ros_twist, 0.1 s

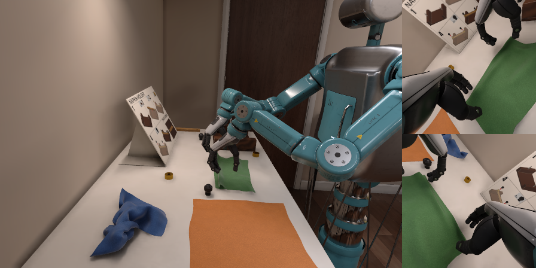R 535 -102 59, -23 -2 -97, 93 29 -23, 46, tips 15 16 124, 21 77 125, 4 77 125. L 513 82 60, -22 3 -97, -93 29 22, 46, tips 15 -16 125, 21 -77 125, 4 -77 125. Base. Camera 605 895 436, 0 -95 -30, -100 -2 4

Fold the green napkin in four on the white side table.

right_twist: {linear: {x: 0.019, y: 0.088, z: 0.030}, angular: {x: 0.23, y: -0.18, z: 1.15}}
right_gripper: {position: 0.046}
right_thumb: {thumb_x: 0.000, thumb_y: 0.000, thumb_z: 0.000}
right_index: {index_x: 0.000, index_y: 0.000, index_z: 0.000}
right_middle: {middle_x: 0.000, middle_y: 0.000, middle_z: 0.000}
left_twist: {linear: {x: -0.098, y: -0.084, z: 0.020}, angular: {x: -0.17, y: -0.20, z: -1.16}}
left_gripper: {position: 0.046}
left_thumb: {thumb_x: 0.000, thumb_y: 0.000, thumb_z: 0.000}
left_index: {index_x: 0.000, index_y: 0.000, index_z: 0.000}
left_middle: {middle_x: 0.000, middle_y: 0.000, middle_z: 0.000}
cmd_vel: {linear: {x: 0.000, y: 0.000}, angular: {z: 0.00}}
